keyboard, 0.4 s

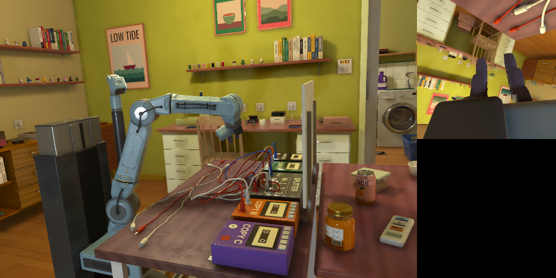R 101 240 1281, 15 73 67, -87 42 -27, 23. Base. Camera 392, -1 19 98, 100 7 0

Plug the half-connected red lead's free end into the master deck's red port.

> a5 f27 w45 i7 e11 j9
